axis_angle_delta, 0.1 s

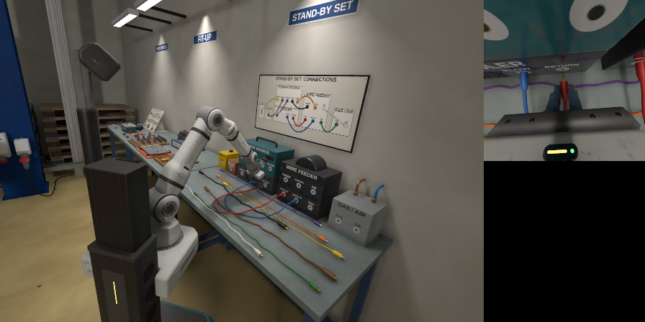R 607 -324 58, 37 -29 -88, -61 -79 1, 14. Base. Camera -637 -457 616, 93 19 -31, 23 -97 7

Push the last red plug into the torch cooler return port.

position: 0.4 -0.3 0.0; rotation: -0.46 -0.02 0.89 0.1; gripper: 0.0
base: 0.0 0.0 0.0
